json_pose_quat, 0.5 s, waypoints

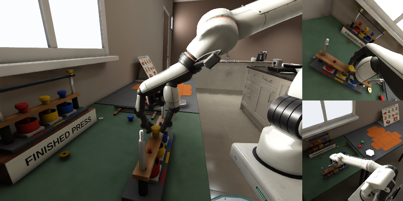R 511 60 119, 2 0 -100, 98 -20 2, 21, tips 21 44 176, 33 86 178, 9 85 178, -14 61 79, -31 59 72. Base. Camera 509 453 337, 4 -94 -33, -100 -4 0
{"arm": {"position": [0.511, 0.060, 0.119], "rotation": [0.006, 0.775, 0.632, 0.005], "gripper": 0.021, "thumb": [0.021, 0.044, 0.176], "index": [0.033, 0.086, 0.178], "middle": [0.009, 0.085, 0.178], "ring": [-0.014, 0.061, 0.079], "little": [-0.031, 0.059, 0.072]}, "base": [0.000, 0.000, 0.000]}

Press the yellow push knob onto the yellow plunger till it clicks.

{"arm": {"position": [0.511, 0.059, 0.103], "gripper": 0.006, "thumb": [0.024, 0.072, 0.167], "index": [0.030, 0.070, 0.172], "middle": [0.008, 0.072, 0.171], "ring": [-0.015, 0.062, 0.079], "little": [-0.030, 0.059, 0.073]}}
